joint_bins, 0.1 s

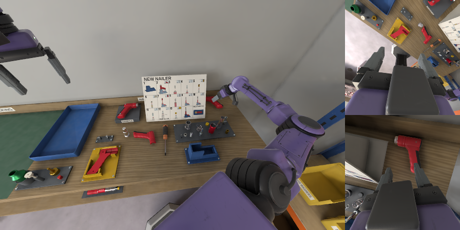R joints 124 98 55 77 -68 -68 4, 479 -688 106, 51 -6 -86, -12 -99 0, 60. L joints 135 -9 26 23 45 -146 78, 575 93 443, 0 0 -100, 0 -100 0, 94. Torso joints 704. Base. Head -34 46. Camera 116 -46 621, 57 -39 -72, -57 -82 0

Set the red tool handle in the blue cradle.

126 123 121 120 137 139 117 163 129 128 128 130 127 130 127 255 128 128 128 128 128 128
